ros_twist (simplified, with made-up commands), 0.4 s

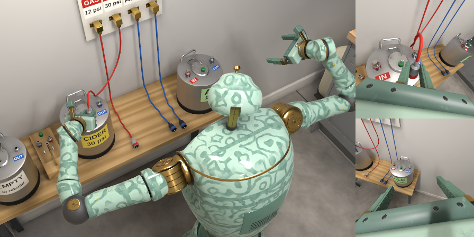R 344 -385 467, 81 20 -55, 40 -87 27, 110. L 562 350 287, 67 -55 -50, -61 -79 7, 24. Base. Camera -499 566 1591, 52 -31 -79, -50 -86 1

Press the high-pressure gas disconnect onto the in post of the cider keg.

right_twist: {linear: {x: 0.000, y: 0.000, z: 0.000}, angular: {x: 0.00, y: 0.00, z: 0.00}}
right_gripper: {position: 0.110}
left_twist: {linear: {x: 0.041, y: 0.119, z: 0.020}, angular: {x: -0.19, y: -0.46, z: -0.06}}
left_gripper: {position: 0.000}
cmd_vel: {linear: {x: 0.000, y: 0.000}, angular: {z: 0.000}}
